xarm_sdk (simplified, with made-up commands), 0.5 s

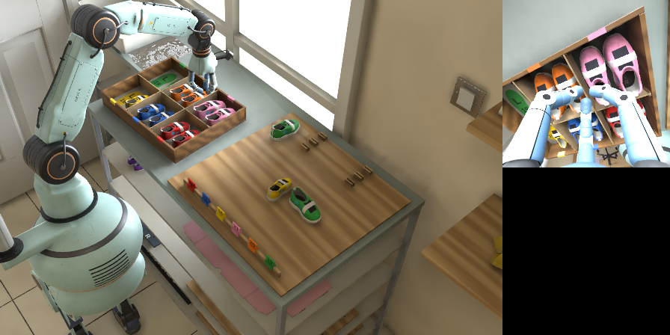R 37 -569 928, 3 -4 -100, -63 77 -5, 12, tips 0 -14 146, 12 7 146, -12 7 147. Base. Camera -1265 309 2144, 54 -45 -71, -63 -77 1
arm.set_servo_cartesian([37.3, -568.7, 928.0, -177.0, -0.1, -140.8])
arm.set_gripper_position(73)
arm.move_thumb(0.0, -14.0, 146.1)
arm.move_index(12.3, 7.3, 146.5)
arm.move_middle(-12.3, 6.8, 146.6)
base.move(0.0, 0.0, 0.0)

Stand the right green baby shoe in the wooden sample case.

arm.set_servo_cartesian([-92.9, -630.3, 927.3, -177.2, -1.1, -143.0])
arm.set_gripper_position(75)
arm.move_thumb(0.0, -14.3, 146.2)
arm.move_index(12.2, 7.3, 146.4)
arm.move_middle(-12.2, 6.6, 146.6)
base.move(-0.1, 0.0, 0.0)
